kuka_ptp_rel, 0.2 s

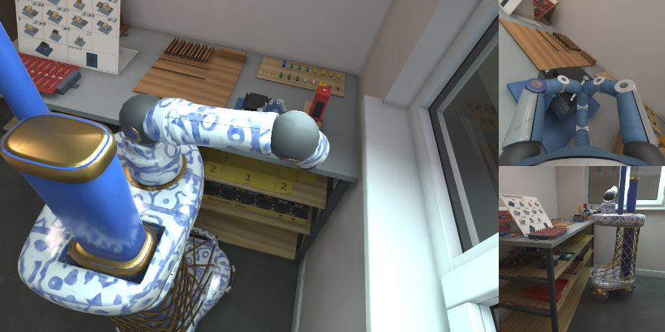R joints 101 70 39 106 45 65 -59, 407 -236 968, 77 63 -4, 63 -78 -2, 1, tips 0 -10 132, 6 5 132, -6 5 133. Torso joints 583. Base. Camera -388 -290 1628, 63 6 -78, 22 -97 10

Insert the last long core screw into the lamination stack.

PTP_REL {A1 0.10, A2 0.07, A3 -0.13, A4 -0.04, A5 -0.13, A6 0.11, A7 -0.07}
GRIP(0.0)
